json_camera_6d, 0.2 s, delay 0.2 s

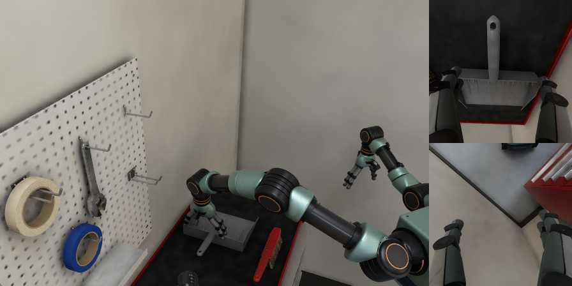R 649 168 1801, -1 86 51, -92 19 -34, 126, tips 0 -75 146, 12 74 147, -12 74 147. L -36 310 1470, 4 78 63, -92 -21 32, 126, tips 0 75 145, 12 -74 147, -12 -74 147. Camera 1115, 1 -86 -51
{"right": {"position": [0.649, 0.168, 1.801], "rotation": [0.384, 0.476, -0.791, -0.923, 0.186, -0.336], "gripper": 0.126, "thumb": [0.000, -0.075, 0.146], "index": [0.012, 0.074, 0.147], "middle": [-0.012, 0.074, 0.147]}, "left": {"position": [-0.036, 0.310, 1.470], "rotation": [-0.378, 0.594, -0.710, -0.925, -0.207, 0.319], "gripper": 0.126, "thumb": [0.000, 0.075, 0.145], "index": [0.012, -0.074, 0.147], "middle": [-0.012, -0.074, 0.147]}}

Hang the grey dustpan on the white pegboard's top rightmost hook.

{"right": {"position": [0.649, 0.168, 1.801], "rotation": [0.384, 0.477, -0.791, -0.923, 0.186, -0.336], "gripper": 0.126, "thumb": [0.000, -0.075, 0.146], "index": [0.012, 0.074, 0.147], "middle": [-0.012, 0.074, 0.147]}, "left": {"position": [-0.035, 0.312, 1.470], "rotation": [-0.377, 0.594, -0.710, -0.925, -0.207, 0.318], "gripper": 0.126, "thumb": [0.000, 0.075, 0.145], "index": [0.012, -0.074, 0.147], "middle": [-0.012, -0.074, 0.147]}}
